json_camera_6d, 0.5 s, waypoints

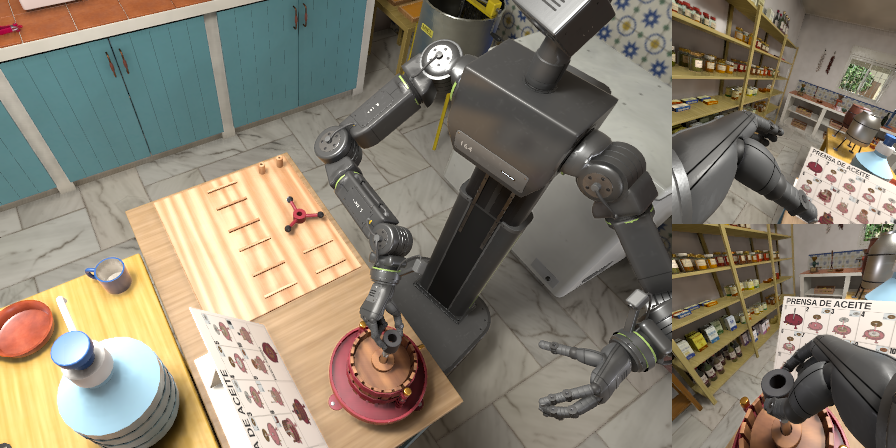R 113 235 946, 40 88 27, -78 48 -40, 18, tips 14 18 104, 14 60 105, 5 38 53, -9 36 47, -18 35 43. L 321 228 704, -88 9 47, 28 -69 67, 81, tips 13 10 103, 18 -89 104, 3 -89 105, -11 -90 102, -24 -88 86. Base. Camera 1960, 6 -58 -81
{"right": {"position": [0.113, 0.235, 0.946], "rotation": [0.478, 0.056, -0.876, -0.784, 0.477, -0.398], "gripper": 0.018, "thumb": [0.014, 0.018, 0.104], "index": [0.014, 0.060, 0.105], "middle": [0.005, 0.038, 0.053], "ring": [-0.009, 0.036, 0.047], "little": [-0.018, 0.035, 0.043]}, "left": {"position": [0.321, 0.228, 0.704], "rotation": [-0.380, -0.718, -0.583, 0.283, -0.690, 0.666], "gripper": 0.081, "thumb": [0.013, 0.010, 0.103], "index": [0.018, -0.089, 0.104], "middle": [0.003, -0.089, 0.105], "ring": [-0.011, -0.090, 0.102], "little": [-0.024, -0.088, 0.086]}, "base": [0.000, 0.000, 0.000]}

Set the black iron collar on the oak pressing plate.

{"right": {"position": [0.110, 0.259, 0.979], "rotation": [0.483, 0.078, -0.872, -0.785, 0.480, -0.392], "gripper": 0.003, "thumb": [0.016, 0.039, 0.098], "index": [0.016, 0.039, 0.099], "middle": [0.005, 0.038, 0.053], "ring": [-0.009, 0.036, 0.047], "little": [-0.018, 0.035, 0.043]}, "left": {"position": [0.321, 0.228, 0.704], "rotation": [-0.380, -0.719, -0.582, 0.283, -0.690, 0.667], "gripper": 0.081, "thumb": [0.013, 0.010, 0.103], "index": [0.018, -0.089, 0.104], "middle": [0.003, -0.089, 0.105], "ring": [-0.011, -0.090, 0.102], "little": [-0.024, -0.088, 0.086]}, "base": [0.000, 0.000, 0.000]}
